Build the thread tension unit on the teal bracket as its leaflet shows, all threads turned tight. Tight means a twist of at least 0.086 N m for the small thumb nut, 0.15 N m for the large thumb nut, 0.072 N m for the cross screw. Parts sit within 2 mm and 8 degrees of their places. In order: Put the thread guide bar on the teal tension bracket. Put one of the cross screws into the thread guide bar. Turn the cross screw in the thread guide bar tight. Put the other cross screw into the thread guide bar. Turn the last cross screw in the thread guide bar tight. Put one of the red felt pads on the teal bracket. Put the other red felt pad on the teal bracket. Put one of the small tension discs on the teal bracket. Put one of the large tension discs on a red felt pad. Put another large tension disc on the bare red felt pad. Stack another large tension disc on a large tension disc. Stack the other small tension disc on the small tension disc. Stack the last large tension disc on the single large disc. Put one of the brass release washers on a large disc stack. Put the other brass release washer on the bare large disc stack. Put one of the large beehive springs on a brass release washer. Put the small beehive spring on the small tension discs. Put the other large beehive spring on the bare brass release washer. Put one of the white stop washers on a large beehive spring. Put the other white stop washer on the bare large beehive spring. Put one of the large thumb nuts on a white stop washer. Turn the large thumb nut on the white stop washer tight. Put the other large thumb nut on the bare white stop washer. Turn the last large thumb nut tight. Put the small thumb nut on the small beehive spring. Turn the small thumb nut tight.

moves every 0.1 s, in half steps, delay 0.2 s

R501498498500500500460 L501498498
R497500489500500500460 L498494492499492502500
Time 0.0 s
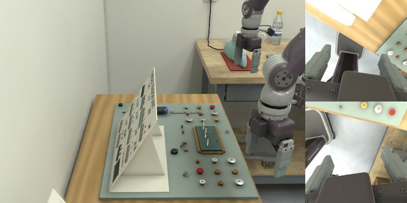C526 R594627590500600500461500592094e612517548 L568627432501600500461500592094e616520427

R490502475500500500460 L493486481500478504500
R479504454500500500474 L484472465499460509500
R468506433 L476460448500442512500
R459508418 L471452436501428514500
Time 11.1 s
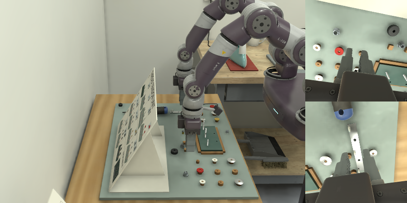C526 R535678614500600500500500600028e577564610 L533672514500600500500500600017e577560512

hold
hold
hold
R501502498
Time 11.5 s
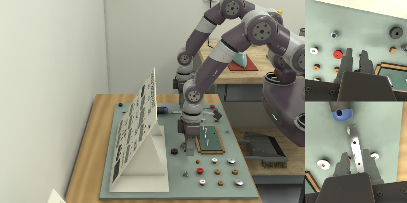C526 R535681614500600500500500600028e577569610 L533676514500600500500500600017e578565512

hold
R501502498
R500510500
R497522501
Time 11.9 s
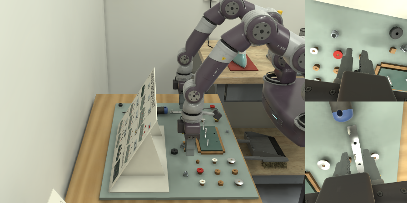C526 R535682614500600500500500600028e577569610 L533676514500600500500500600017e577565512

R497528501
R500528500
R502524501
R502518501
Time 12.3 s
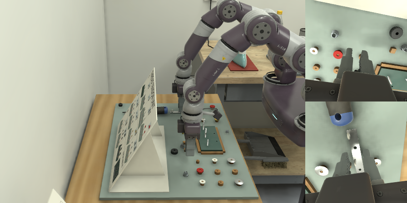C526 R534687614500600500500500600028e575572610 L533676514500600500500500600017e577565512

hold
hold
R503500499500500500483
hold
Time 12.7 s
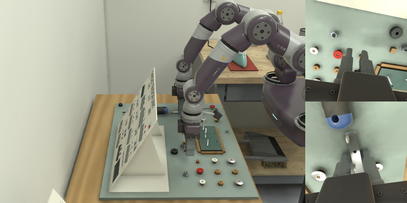C526 R534690614500600500500500600028e573575610 L533676514500600500500500600017e577565512

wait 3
R503500499500500500490
hold
hold
R503494499
R503486499
R501462498
R505442491500504500500
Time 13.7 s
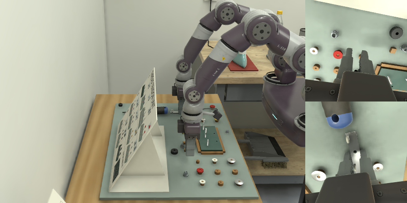C526 R534689614500600500500500600017e573574610 L533676514500600500500500600017e577565512

R520442468500528500500
R536454438500552500500
R545470415500568500500
R551480405498578499500
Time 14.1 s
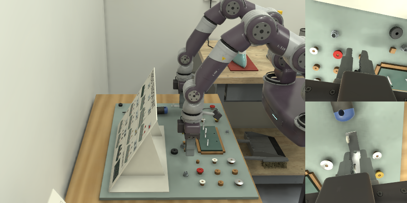C526 R535680611500600500508500600017e579567608 L533676514500600500500500600017e577565512

R555484402498580499500
R555484402498582499500
R555486402498582499500
R556486401496582500500
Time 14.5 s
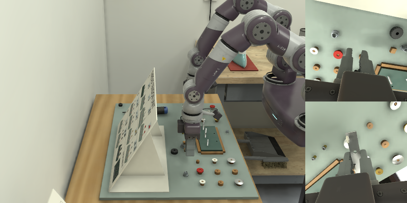C526 R545675592499600501559500581017e586561597 L533676514500600500500500600017e577565512

R551488405496584500500
R550494411498584499500
R541516426498564499500
R532540444498538499500
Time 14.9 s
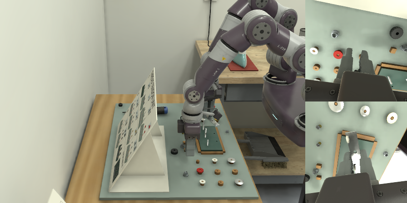C526 R556672572499600501595500532017e594558587 L533676514500600500500500600017e577565512

R518546471497516501500
R508538491497506501500
R504522498
hold
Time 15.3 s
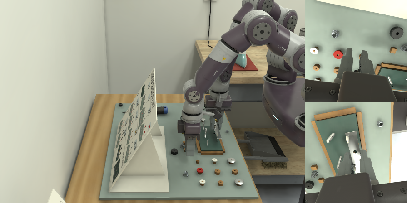C526 R562679560500600501600500501017e594562578 L533676513500600500500500600017e577565512

hold
hold
R500506504
R499512506
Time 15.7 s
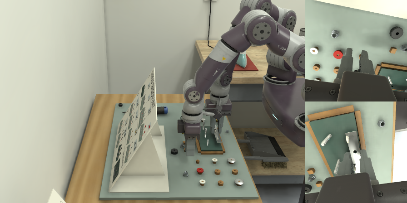C526 R563682559500600500600500500017e592564578 L533676514500600500500500600017e577565512

R500512504
R501510503
R502510501
R502510501
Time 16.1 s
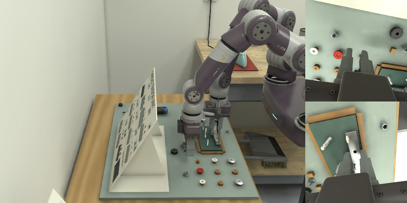C526 R562684560500600500600500500017e591565577 L533676514500600500500500600017e577565512

hold
hold
hold
R502498501500500500510
R502498501500500500507
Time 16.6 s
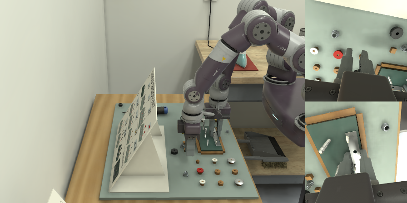C526 R562686560500600500600500500017e590567577 L533676514500600500500500600017e577565512

hold
hold
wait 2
R502492501
R502482501
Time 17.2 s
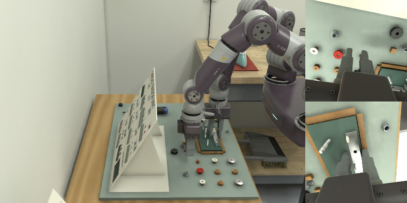C526 R562686560500600500600500500024e590567577 L533676514500600500500500600017e577565512

R501464503
R497448505500496500492
R483444513500482500500
R471452520500462500500
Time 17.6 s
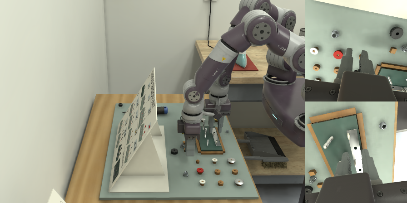C526 R562681561500600500600500500024e592564578 L533676513500600500500500600017e577565512

R469470521500436500500
R473486517500414500500
R476498516502404501500
R472502518502402501500 L502498501
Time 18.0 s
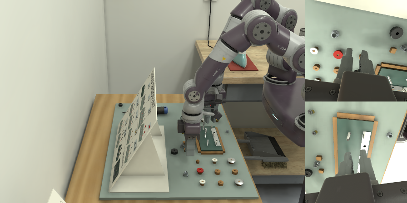C526 R556672564500600499594500535016e594559583 L533676514500600500500500600017e577565512

R468504522502402501500
R464506525500402500500
R463508526500402500500
R463508526502404501500
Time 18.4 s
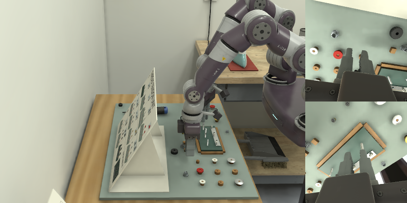C526 R549673568500600500546500589016e590561585 L533676514500600500500500600017e577565512

R463508526502402501500
R461506525502402501500
R461506525499402502500
R464508525499404502500
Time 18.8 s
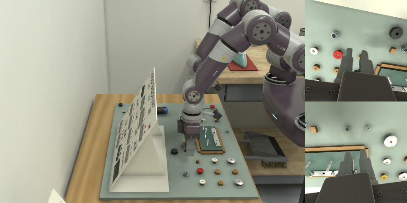C526 R541675574500600500476500597016e585564587 L533676514500600500500500600017e577565512

R470508522502412501500
R479508515502424501500
R485516509501454503500
R490522508
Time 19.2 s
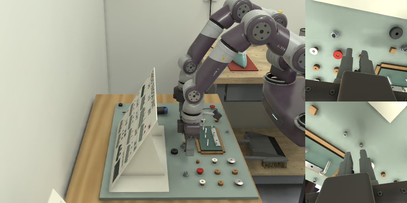C526 R534677579500600500421500561016e580568590 L533676514500600500500500600017e577565512

R497516505500498500500
hold
hold
hold
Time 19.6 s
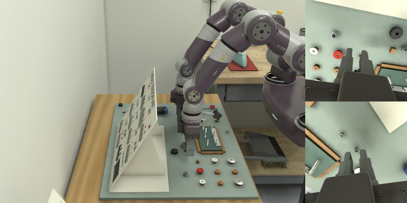C526 R532681580500600500413500549016e577571590 L533676514500600500500500600017e577565512

hold
R500512500
R500526500
R500528500
R503522499
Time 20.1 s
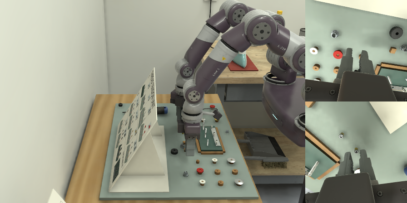C526 R532683580500600500413500549016e576572590 L533676514500600500500500600017e577565512

R503512499
hold
hold
R503498502500500500483
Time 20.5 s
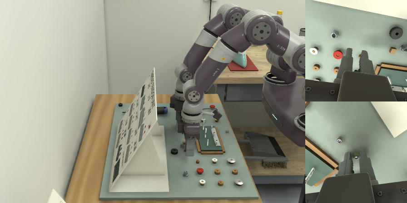C526 R531687580500600500413500549016e574575589 L533676514500600500500500600017e577565512

hold
R502498501
hold
hold
hold
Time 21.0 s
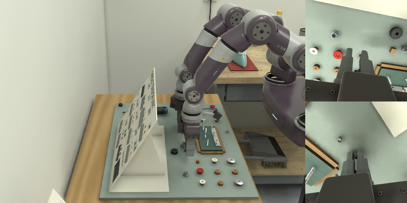C526 R531687580500600500413500549007e574575590 L533676514500600500500500600017e577565512

R502494501
R502490501
R503484499
R503478499
R509462496
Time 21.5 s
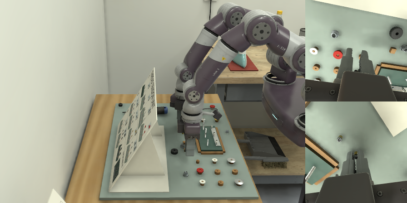C526 R531686580500600500413500549007e574574590 L533676514500600500500500600017e577565512

R519450493500494500500
R523458489500462500500
R527476486500424500500
R534486483500406500500
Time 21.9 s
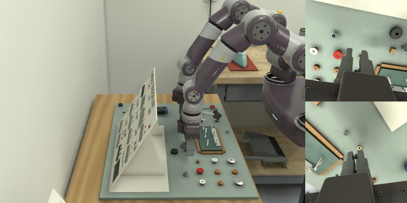C526 R534677578500600500408500539007e580568590 L533676514500600500500500600017e577565512

R543486480500400500500
R549484478500398500500
R549484478501400498500
R547484477501400498500
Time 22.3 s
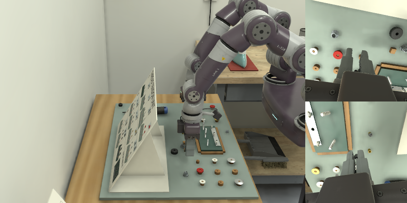C526 R541674575499600500403499477007e584564588 L533676514500600500500500600017e577565512

R548486475500398500500
R547486477500398500500
R545488481500398500500
R537492483498398499500
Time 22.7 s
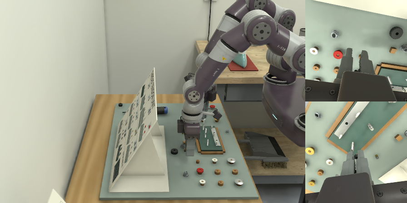C526 R551671569499600500445500417007e591560586 L533676514500600500500500600017e577565512

R533500485499404497500
R533518485501428498500
R533536485500454500500
R523542489499478502500
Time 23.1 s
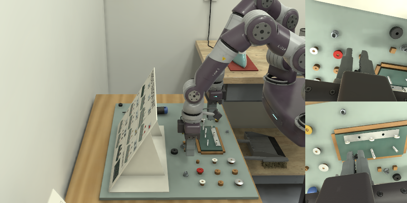C526 R559671566500600500513500401007e596557585 L533676514500600500500500600017e577565512

R512534496
R503518499
R502506501
hold
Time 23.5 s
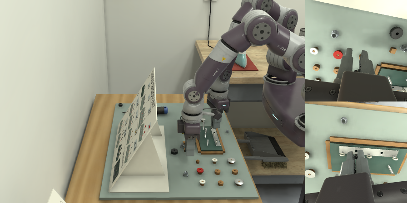C526 R563679564499600500527500404007e594562581 L533676514500600500500500600017e577565512

R502498501
hold
hold
R500506500
R500514500
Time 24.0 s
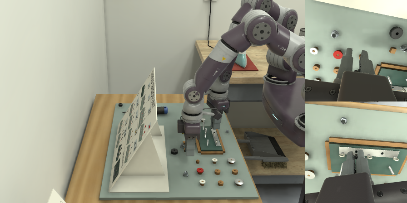C526 R563679564499600500527500404007e594562581 L533676514500600500500500600017e577565512

R500516500
R502514501
R502512501
R502510501
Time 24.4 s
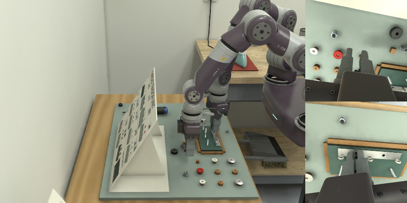C526 R562683564499600500527500404007e592564580 L533676514500600500500500600017e577565512

hold
hold
hold
hold
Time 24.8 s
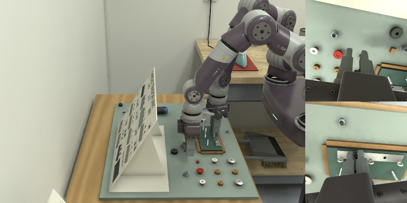C526 R562684564499600500527500404007e591565579 L533676514500600500500500600017e577565512

R502500501499546502500
R500500500499592502500
R500500500500610500500
R500500500498612499500
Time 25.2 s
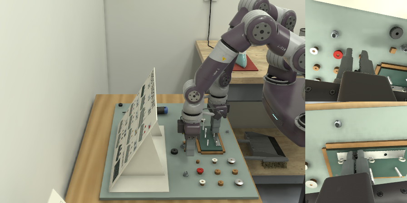C526 R562684564499600500494500400007e591565579 L533676514500600500500500600017e577565512

R500500500497612501500
R500500500499612502500
R500500500500612500500
R500500500498612499500
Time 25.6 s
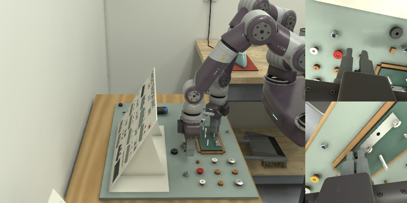C526 R562684564499600500429499429007e591565579 L533676514500600500500500600017e577565512

R500500500497612501500
R500500500499610502500
R500500500500612500500
R499500502498612499500
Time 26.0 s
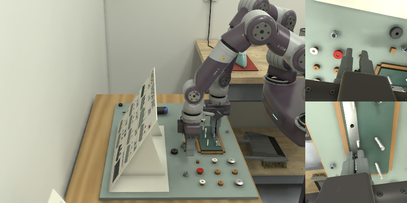C526 R562684563499600500400499504007e591565579 L533676514500600500500500600017e577565512

R499500502497612501500
R499500502499612502500
R499500502499612502500
R499500502499612502500
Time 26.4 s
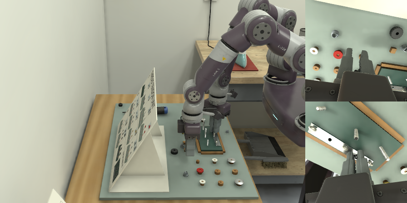C526 R562684564499600500435500576007e591565579 L533676514500600500500500600017e577565512

R499500502499612502500
R499500502497612501500
R499500502497612501500
R501500503499612502500
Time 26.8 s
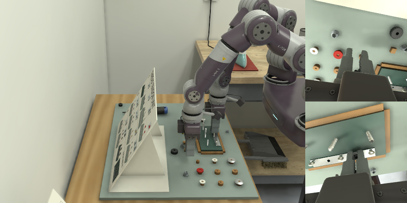C526 R562684564499600501513500599007e591565579 L533676514500600500500500600017e577565512

R501500503499612502500
R501500503499612502500
R502500501499612502500
R502500501499612502500
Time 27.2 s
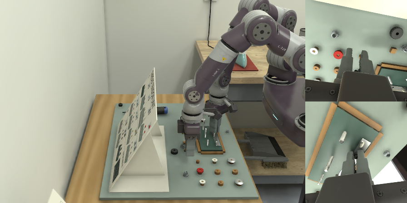C526 R562684564499600500582501557007e591565579 L533676514500600500500500600017e577565512

R502500501497612501500
R502500501497612501500
R502500501500612500500
R502500501500604500510
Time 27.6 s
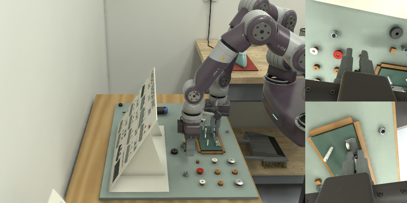C526 R562684564499600500595501468007e591565580 L533676514500600500500500600017e577565512

R502500501500566500506
R502500501500524500500
hold
hold
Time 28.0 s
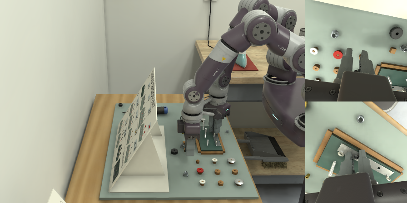C526 R562684564499600500568501426013e591565579 L533676514500600500500500600017e577565512

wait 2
R502500501500454500500
R500500500500408500500
R500498500500388500500
R502498501500386500500
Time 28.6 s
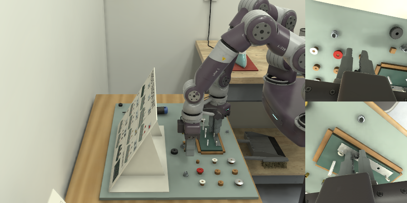C526 R562684564499600500576501435013e591565579 L533676514500600500500500600017e577565512

R502498501502386501500
R502498501502386501500
R502498501500388500500
R502500501500388500500
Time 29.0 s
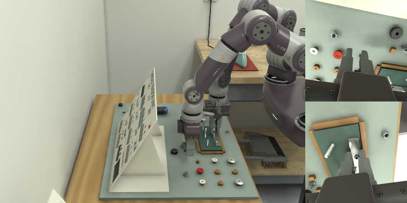C526 R562684564499600500599501514013e591565579 L533676514500600500500500600017e577565512

R502500501500388500500
R502498501503388499500
R502498501503388499500
R502498501500386500500
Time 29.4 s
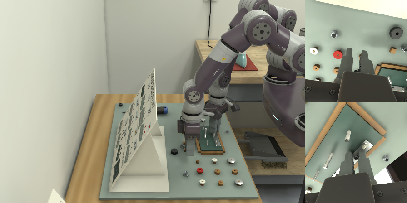C526 R562684564499600500556501583013e591565579 L533676514500600500500500600017e577565512

R502498501500388500500
R502498501502386501500
R503498499502388501500
R500498500502388501500
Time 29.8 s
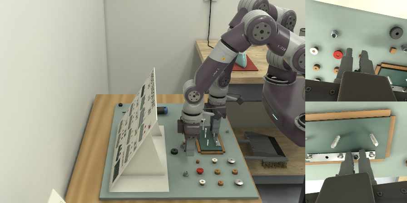C526 R562684564499600500476500597013e591565579 L533676514500600500500500600017e577565512

R500498500502388501500
R502500501501386498500
R502500501501386498500
R502498501502388501500
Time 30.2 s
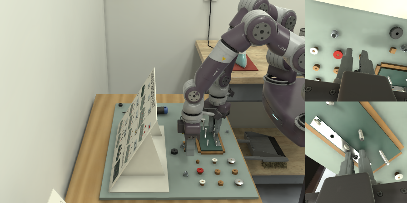C526 R562684564499600500412499548013e591565579 L533676514500600500500500600017e577565512

R502498501502388501500
R502498501502386501500
R502500501500386500500
R502500501500388500500
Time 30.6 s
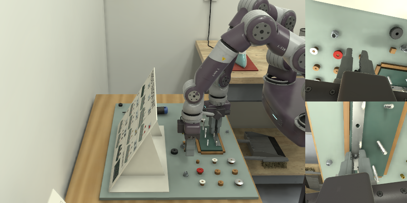C526 R562684564499600500406499467013e591565579 L533676514500600500500500600017e577565512

R502498501502388501500
R502498501502386501500
R503498499500386500500
R502498501500396500500
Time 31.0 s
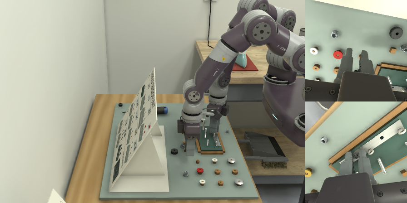C526 R562684564499600500462500408013e591565579 L533676514500600500500500600017e577565512

R502498501500434500500
R502500501500476500500
hold
R502498501500500500486
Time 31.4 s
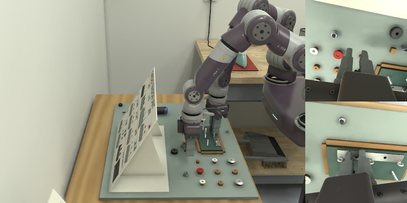C526 R562684564499600500530500405013e591565579 L533676514500600500500500600017e577565512

hold
R502498501
hold
hold
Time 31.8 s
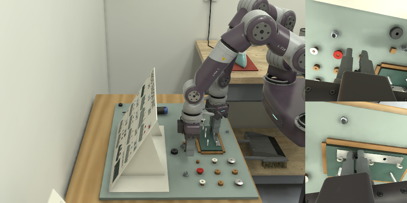C526 R562684564499600500532500405008e591565579 L533676514500600500500500600017e577565512

hold
R502498501500548500500
R502498501500594500500
R502498501499612502500
R502498501499612502500
R503498499498612499500
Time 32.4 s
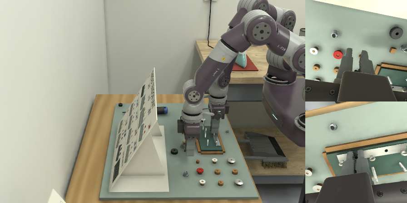C526 R562684564499600500489500401008e591565579 L533676514500600500500500600017e577565512

R503498499498612499500
R503498499500612500500
R501498498500612500500
R501498498497614501500
